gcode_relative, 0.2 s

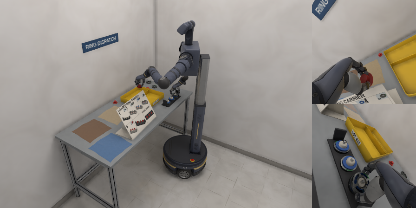R 152 -205 53, 0 0 -100, 99 14 0, 64, tips 15 7 125, 24 86 126, 6 86 125, -10 42 56, -22 42 51. L 489 170 327, 14 -4 -99, -96 25 -14, 20, tips 15 -28 124, 24 -61 126, 6 -64 125, -10 -43 56, -22 -42 51. Base. Camera 135 2033 1246, 9 -85 -51, -99 -10 0

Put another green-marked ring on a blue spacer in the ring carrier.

T1 G91 G1 X0.1 Y-0.2 Z-5.0 A0.0 B0.0 C0.0 S49.0
T2 G91 G1 X0.0 Y0.0 Z0.0 A0.0 B0.0 C0.0 S4.9
